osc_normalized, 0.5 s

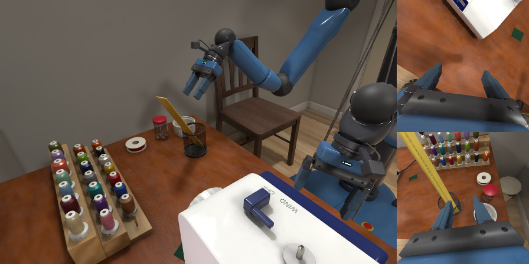R 674 -341 938, 74 10 -67, 14 -99 0, 47. L 673 156 846, 34 -4 -94, 52 -83 23, 94. Camera 1064 313 1251, -45 -72 -53, -83 55 -6

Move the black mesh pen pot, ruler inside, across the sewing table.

done
